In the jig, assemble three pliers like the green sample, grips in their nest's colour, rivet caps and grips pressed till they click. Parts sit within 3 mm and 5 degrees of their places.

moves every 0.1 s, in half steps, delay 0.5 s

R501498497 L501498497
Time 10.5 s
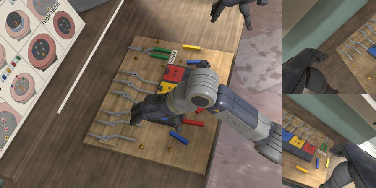C550 R562697487500600500409500541096t515488623i521606624m504606625r487607622l472604602e645695487 L500705397500600500591500459096t515512623i521394624m504394625r487393622l472396602e576708378

hold
L497492495502500503500
L490480492504500507500e486500493
L483468489508500509500e477500487
R502498496 L477456487510502512500e469498482
L472444483512502518500e461496478
L471434481512504521500e454498470
L471426478514506524500e450496464
L474420474513506527500e447496456
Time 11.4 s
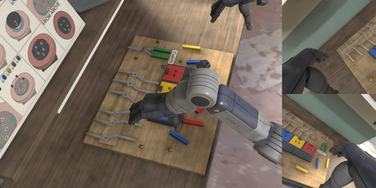C550 R562697487500600500409500541096t515488623i521606624m504606625r487607622l472604602e645695487 L499704396498600501591502459096t515512623i521394624m504394625r487393622l472396602e575708377

L480418473512508528500e443496446
L487416473508512531500e442496438
L494420473505514530500e444494429
L503430476503516529500e445494421
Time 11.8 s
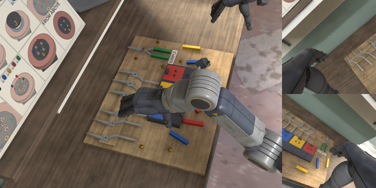C550 R562697486500600500409500541096t515488623i521606624m504606625r487607622l472604602e645695487 L492691394485598509589517458096t515512623i521394624m504394625r487393622l472396602e567707373

L513442480499520527500e450494413
L521458481494522523500e456490407
L528476484489522519500e463490400
L534498487484524513500e471490394
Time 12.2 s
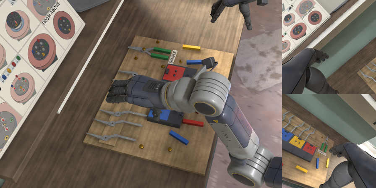C550 R562697486500600500409500541096t515488623i521606624m504606625r487607622l472604602e645695487 L486673389465592518580539454096t515512623i521394624m504394625r487393622l472396602e555706361

L539518486483526507500e480490393
L541538482479526502500e491490391
L544556480477524494500e500490395
L547568476478522488500e508488399
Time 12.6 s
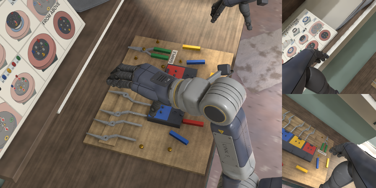C550 R562697486500600500409500541096t515488623i521606624m504606625r487607622l472604602e645695487 L488660385450584523563553443096t515512623i521394624m504394625r487393622l472396602e544704342

L548576471481520482500e516490401
L550582467480518477500e522488406
L552582463481516474500e526488416
L553578460483512471500e529488424
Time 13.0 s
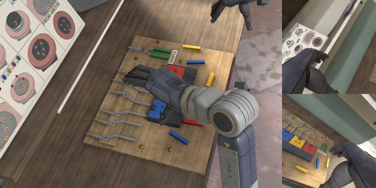C550 R562697486500600500409500541096t515488623i521606624m504606625r487607622l472604602e645695487 L496664382448583520547547426096t515512623i521394624m504394625r487393622l472396602e539702319

L553572460487510470500e531488434
L552564463488508472500e530488444
L549554465490506473500e529492452
L545542470493504476500e525492462
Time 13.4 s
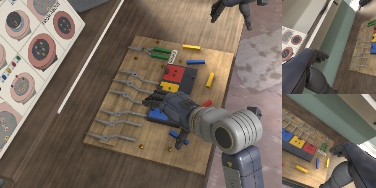C550 R562697486500600500409500541096t515488623i521606624m504606625r487607622l472604602e645695487 L507681376462591513540529413096t515512623i521394624m504394625r487393622l472396602e542700297

L537534476497502481500e522494468
L528524481496502486500e516494477
L520514487496502491500e508496490
L510506493e504498495
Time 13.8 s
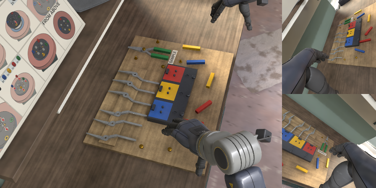C550 R562697486500600500409500541096t515488623i521606624m504606625r487607622l472604602e645695487 L519698368483598504537510408096t515512623i521394624m504394625r487393622l472396602e549697282

L503502498501500497500
hold
hold
hold
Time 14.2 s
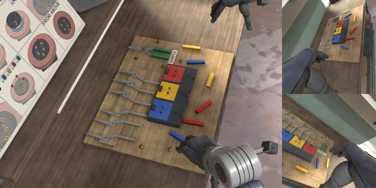C550 R562697486500600500409500541096t515488623i521606624m504606625r487607622l472604602e645695487 L527706362497600501535501406096t515512623i521394624m504394625r487393622l472396602e555696274

hold
hold
L503498498
hold
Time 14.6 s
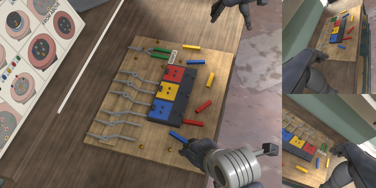C550 R562697486500600500409500541096t515488623i521606624m504606625r487607622l472604602e645695487 L528707361500600500535500406096t515512623i521394624m504394625r487393622l472396602e555696274

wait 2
B502498501
B507492502
B515482505
B523472508
B530464511
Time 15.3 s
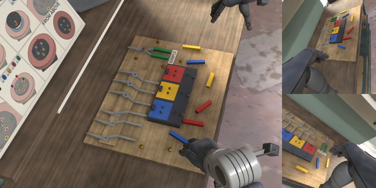C550 R562697486500600500409500541096t515488623i521606624m504606625r487607622l472604602e645695487 L529706361500600500535500406096t515512623i521394624m504394625r487393622l472396602e555696273

B535458512
B539454513
B540452514
B540453514
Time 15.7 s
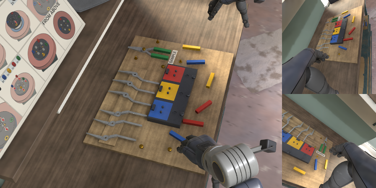C550 R560696489500600500409500541096t515488623i521606624m504606625r487607622l472604602e643695492 L527706363500600501536501407096t515512623i521394624m504394625r487393622l472396602e555696277

B537456513
B533461512
B527467510
B521475507
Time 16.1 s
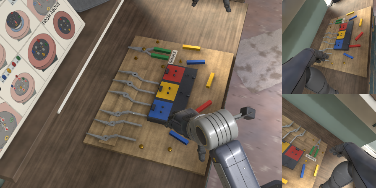C550 R547697512500600500407500537096t515488623i521606624m504606625r487607622l472604602e632695514 L520707386500600500540500408096t515512623i521394624m504394625r487393622l472396602e551696297

B513485504
hold
hold
hold
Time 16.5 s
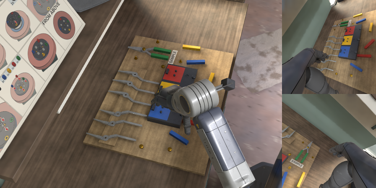C550 R534698532500600499406501533096t515488623i521606624m504606625r487607622l472604602e619695538 L512707405500600500543500410096t515512623i521394624m504394625r487393622l472396602e547696317

hold
hold
hold
hold
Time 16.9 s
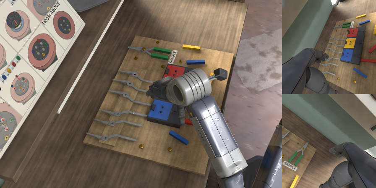C550 R530698538500600499405501532096t515488623i521606624m504606625r487607622l472604602e614695547 L510707410500600500544500410096t515512623i521394624m504394625r487393622l472396602e545696325

hold
hold
hold
R502500499 L502500499
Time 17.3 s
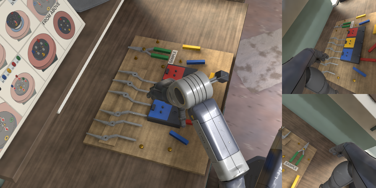C550 R530697537500600500405500532096t515488623i521606624m504606625r487607622l472604602e614695546 L510707409500600500544500410096t515512623i521394624m504394625r487393622l472396602e545696325

R500510500e497510499 L500510500e498510501
R502524499e497526499 L502524499e498526501
R502538499e500538500 L502538499e498540501
R502548499e502546499 L502548499e501548502
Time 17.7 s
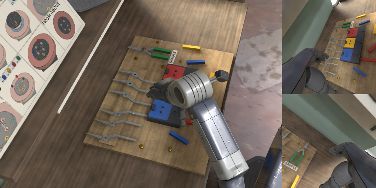C550 R531697537500600500405500532096t515488623i521606624m504606625r487607622l472604602e614695546 L510706409500600500544500410096t515512623i521394624m504394625r487393622l472396602e545696325

R502550499e501550497 L502550499e503548501
R502544499e499546498 L502546499e501544502
R502538499e498540501 L502540499e498540501
R502540499e498542501 L502540499e498542501
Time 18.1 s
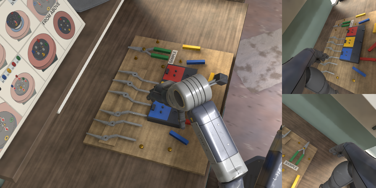C550 R530701537500600500405500532096t515488623i521606624m504606625r487607622l472604602e614697546 L510710410500600500544500410096t515512623i521394624m504394625r487393622l472396602e545699325

R502540499e498542501 L502540499e498542501
R502532499e496536502 L502532499e496536500
R502516499e495520503 L502516499e494520501
L502504499
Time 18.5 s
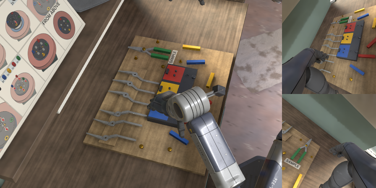C550 R530711537500600500405500532096t515488623i521606624m504606625r487607622l472604602e614708546 L510720410500600500544500410096t515512623i521394624m504394625r487393622l472396602e546709325

hold
hold
hold
hold
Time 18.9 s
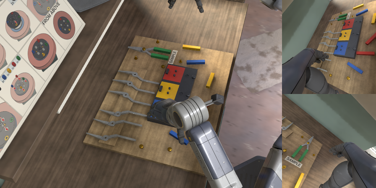C550 R530720537500600500405500532096t515488623i521606624m504606625r487607622l472604602e614717546 L510729410500600500544500410096t515512623i521394624m504394625r487393622l472396602e545718325

Rm500498500
Ri498500500m500481499r500489501l500498501
Ri496500500m500456485r500458494l502476507
Ri495500500m502444462r502436467l506446496
Rm502458456r503448447l507439468
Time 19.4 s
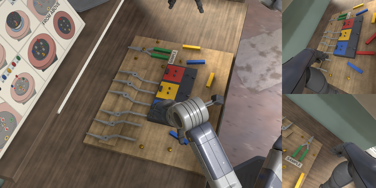C550 R530720537500600500405500532096t515488623i521606624m504606625r487607622l472604602e614717546 L510729410500600500544500410096t515512623i521394624m504394625r487393622l472396602e545719325

Ri498500500m502482468r502476456l504462454
Rl502488463
Rm500499494l500500483
Rt500501500i500499500m500500496r500501495l501500494
R502510490500508500500t500509501i500491501
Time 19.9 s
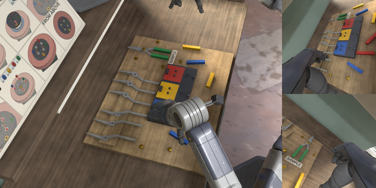C550 R530720537500600500405500532087t515488623i518605624m504573618r487578620l473590608e614717546 L510729410500600500544500410096t515512623i521394624m504394625r487393622l472396602e545719325

R499526476500520500500t500513501i500488501m500500498
R494540463500530500500t500514499i499485495
R492552455500540500500t500512493i500486489
R491558448500544500500t500513486i501486483
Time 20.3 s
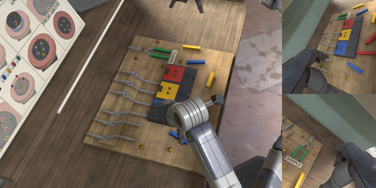C550 R530720537500600500405500532072t515488623i516605624m506544578r490539570l478539562e614717546 L510729410500600500544500410096t515512623i521394624m504394625r487393622l472396602e545719325

R490560447501544502500t500511485i501489488
R490560451501544502500t501512489i501490494e456522476
R491560453500542500500t502512494i501490498e457522475
R493562461500536500500i501489500e462524470
